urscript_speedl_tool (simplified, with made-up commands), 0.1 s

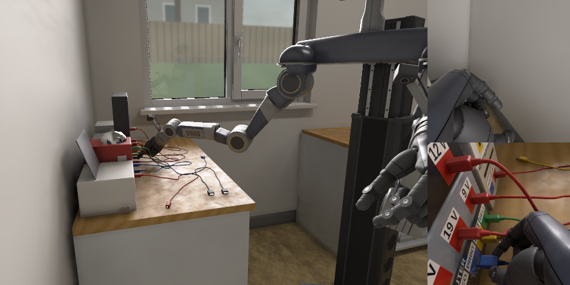R -348 376 1304, -72 67 -18, -13 13 98, 3, tips 11 34 123, 16 60 125, 6 45 62, -10 43 56, -22 42 51. L 214 180 359, -73 68 3, 5 1 100, 18, tips 15 -24 124, 15 -71 125, 6 -43 74, -10 -40 66, -21 -39 60. Base. Camera 1175, 0 23 97, 100 0 0

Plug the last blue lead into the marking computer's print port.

right: speedl(in_tool([0.000, 0.000, 0.000, 0.00, 0.00, 0.00]), a=5)
right: rq_move(255)
right: set_thumb([0.000, 0.000, 0.000])
right: set_index([0.000, 0.000, 0.000])
right: set_middle([0.000, 0.000, 0.000])
right: set_ring([0.000, 0.000, 0.000])
right: set_little([0.000, 0.000, 0.000])
left: speedl(in_tool([0.000, 0.000, 0.000, 0.00, 0.00, 0.00]), a=5)
left: rq_move(206)
left: set_thumb([0.000, 0.000, 0.000])
left: set_index([0.000, 0.000, 0.000])
left: set_middle([0.000, 0.000, 0.000])
left: set_ring([0.000, 0.000, 0.000])
left: set_little([0.000, 0.000, 0.000])
set_base([0.000, 0.000, 0.00])
